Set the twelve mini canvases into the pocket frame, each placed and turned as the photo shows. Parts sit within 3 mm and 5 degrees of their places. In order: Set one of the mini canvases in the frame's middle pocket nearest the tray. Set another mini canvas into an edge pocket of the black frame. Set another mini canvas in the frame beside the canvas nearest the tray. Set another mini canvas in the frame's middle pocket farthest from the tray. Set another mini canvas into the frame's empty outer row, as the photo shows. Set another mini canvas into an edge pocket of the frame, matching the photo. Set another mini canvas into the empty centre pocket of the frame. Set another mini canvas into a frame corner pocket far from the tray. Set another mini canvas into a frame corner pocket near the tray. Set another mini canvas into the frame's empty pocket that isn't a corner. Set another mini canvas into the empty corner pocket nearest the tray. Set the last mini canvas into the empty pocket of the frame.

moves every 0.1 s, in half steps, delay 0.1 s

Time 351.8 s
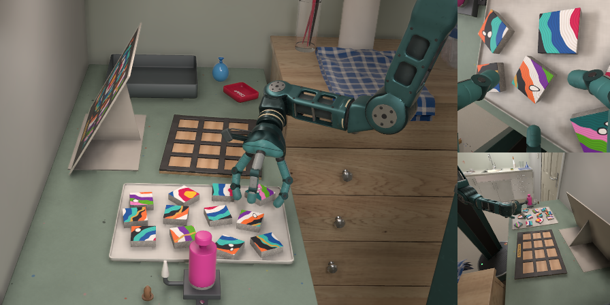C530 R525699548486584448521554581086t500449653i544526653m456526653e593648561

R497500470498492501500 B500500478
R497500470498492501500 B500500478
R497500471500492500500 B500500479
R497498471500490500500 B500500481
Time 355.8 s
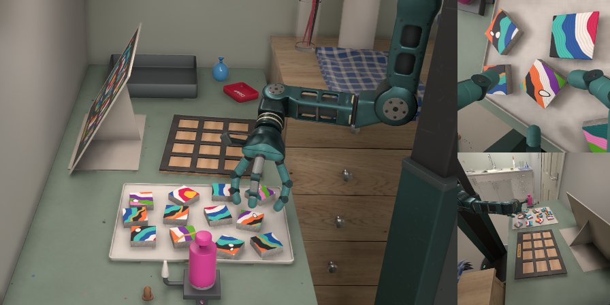C530 R525699544488584447519554582086t500449653i544526653m456526653e599650575

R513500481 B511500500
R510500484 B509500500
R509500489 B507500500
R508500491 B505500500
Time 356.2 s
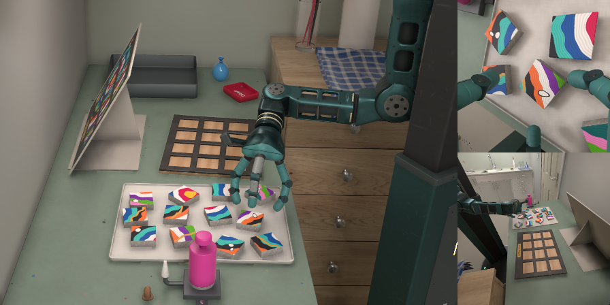C530 R525699544488584447518554582086t500449653i544526653m456526653e599650578

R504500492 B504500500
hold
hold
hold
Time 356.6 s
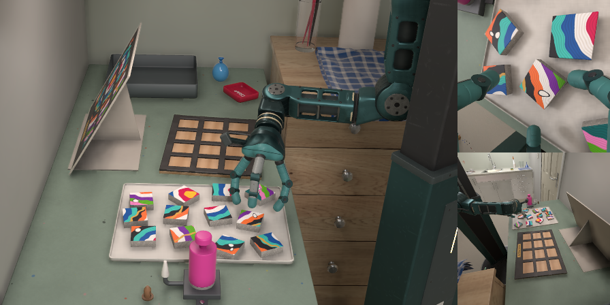C530 R525699544488584447519554582086t500449653i544526653m456526653e599649579

R497490499503496503500
R491482499506492511500
R479476498514480525500
R466476498525468538500
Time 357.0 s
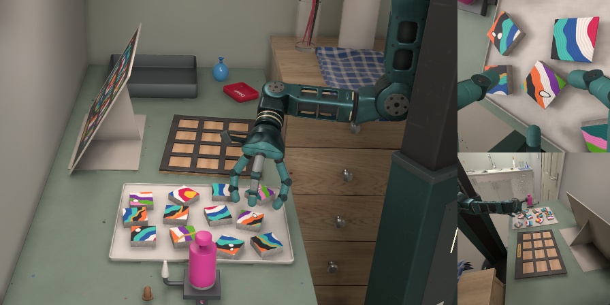C530 R524697544487585448515553583086t500449653i544526653m456526653e599649579

R453482496537454551500
R444490497546446559500
R439500494554440558500
R440506496557440555500
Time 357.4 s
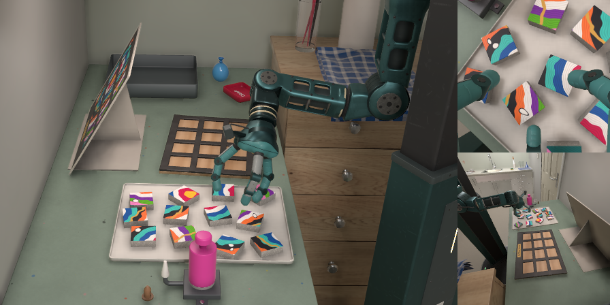C530 R515694544471588463474530592086t500449653i544526653m456526653e593650580

R448514496553448546500
R457520497544460534500
R472524498530474522500
R485520500517484514500
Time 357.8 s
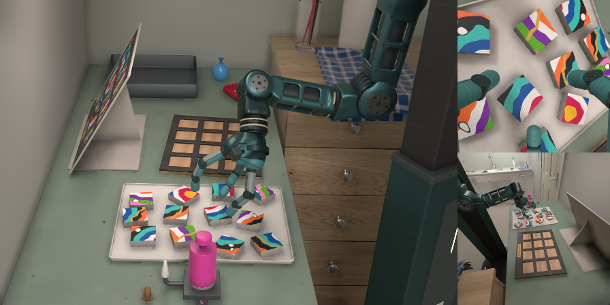C530 R503697544452585481439482577086t500449653i544526653m456526653e586649579

R496514501508494504500
hold
hold
R500500500500500500500
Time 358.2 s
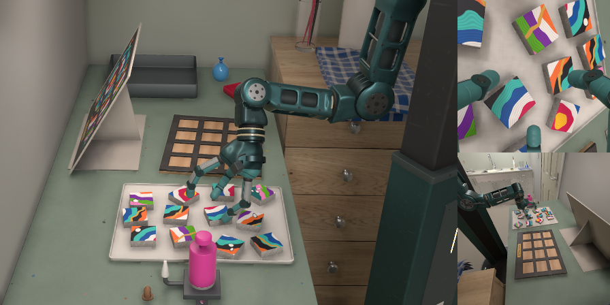C530 R501700544448584485435473571086t500449653i544526653m456526653e584649578

R500502500t500503500i498499500m502499500
R502510499t500508500i493496500m507496500
R504518501t500512500i490494500m510494500
R504520501t500512500i490494500m510494500
R504520501t500513500i489494500m511494500
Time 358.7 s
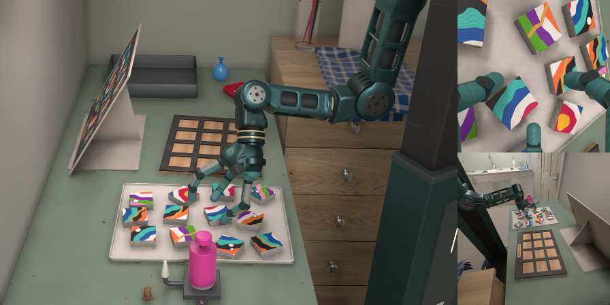C530 R502701544448584485435473571073t500456653i539523653m461523653e585649578

R503516501t500511500i489494500m511494500
Rt500504499i495497499m505497499
R500506500t500506498i494497498m509495497
R500504500t500508496i493496496m513493495
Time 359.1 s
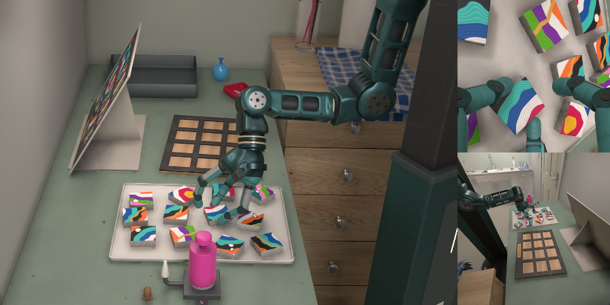C530 R502704544448584485435473571053t500465653i528516653m467519654e585649579

hold
R500500500i497498498m511494496
R500490500
R501478504
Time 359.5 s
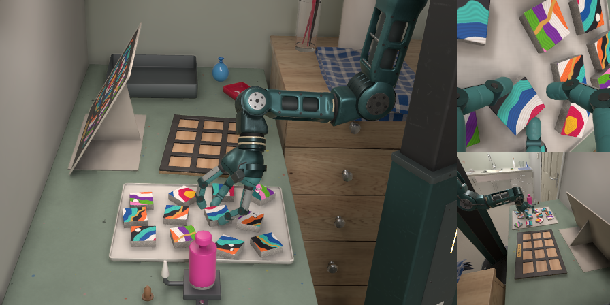C530 R502704544448584485435473571048t500464652i521512649m468518652e585649579

R497464524498504501500
R494458552500508500500
R488460588500514500500
R484468614500520500500
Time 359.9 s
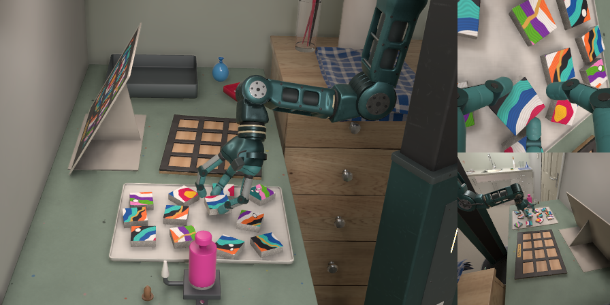C530 R502698549448584486437473573048t500464652i521512649m468518652e586649579

R481480632500522500500
R480488634502524499500
R482496634502524499500
R482504629502522499500
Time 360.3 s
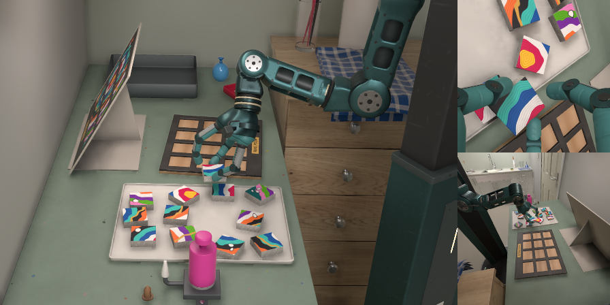C530 R498693574446584493448473581048t500464652i521512649m468518652e584649582

R485512612503520501500
R488520588503516501500
R492522555500510500500
R496518528500506500500
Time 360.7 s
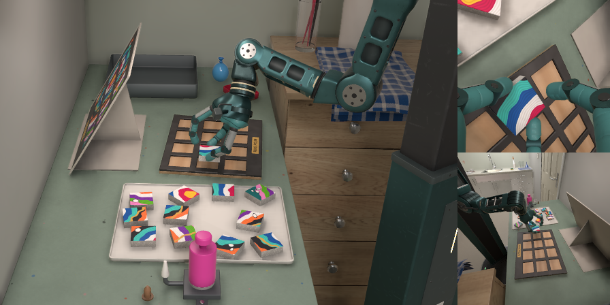C530 R495696597445584501459473587048t500464652i521512649m468518652e580648586

R499510511
hold
hold
R499500498
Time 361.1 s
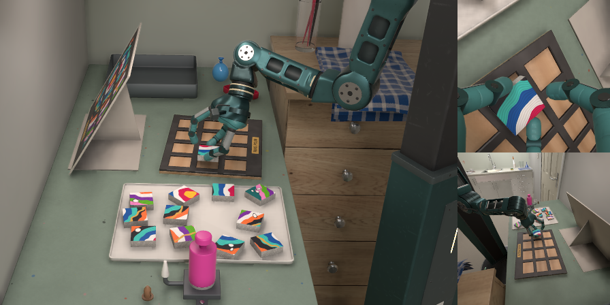C530 R494698601446584502462473588048t500464652i521512649m468518652e579648587

R499502498
R497510499
R497516499
R498518501
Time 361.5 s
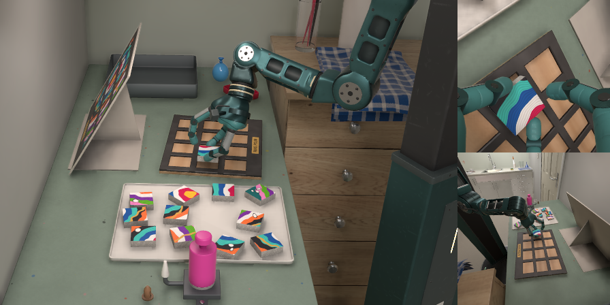C530 R494699601446584502462473588048t500464652i521512649m468518652e579648587

R500518500
R500516500
R500512500
hold
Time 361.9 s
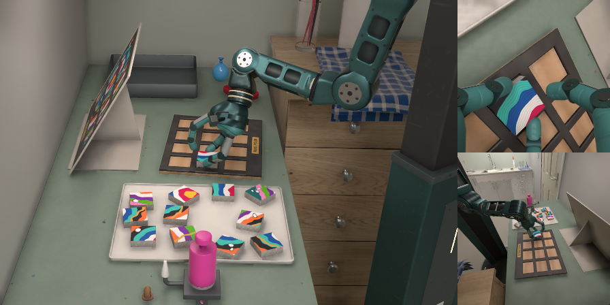C530 R494703601445584502462473588048t500464652i521512649m468518652e578648587

R500502500
hold
hold
Rt500504499m505497499
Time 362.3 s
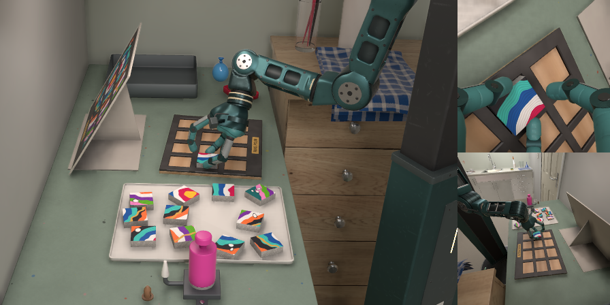C530 R494703601445584502462473588048t500464652i521512649m468518652e578648587

Rt500501500m500500501
R500498500t500499500i501501500m499500500
R500496500t500498500i502501500m499501500
R500492500i503502500m499501499
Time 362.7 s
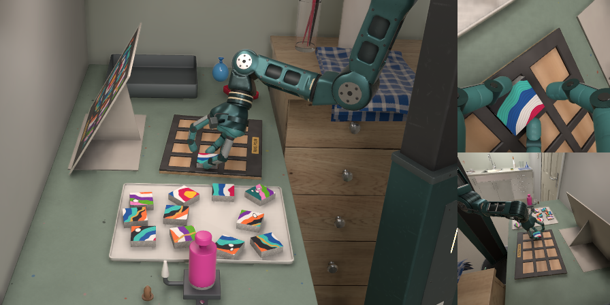C530 R494703601445584502462473588050t500463652i522513649m467519653e578648587

R500486500t500497500m498501500
R500482500t500492500i512507502m493504500
R502478499t500487500i518511503m488507500
R503478495i517510503m491505500
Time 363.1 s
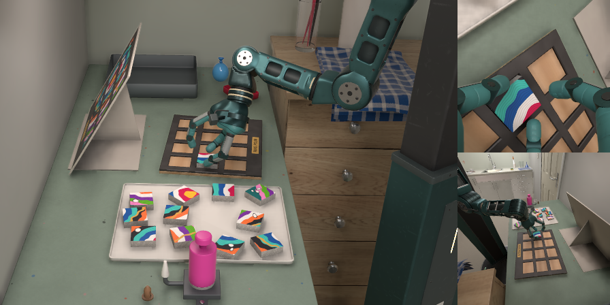C530 R494701601446584502462473588058t500459652i526515649m464521652e578648587

R506480487495502497500i512507501
R514482466485506492500
R522480445475512487500i503502500
R533482420467518481500
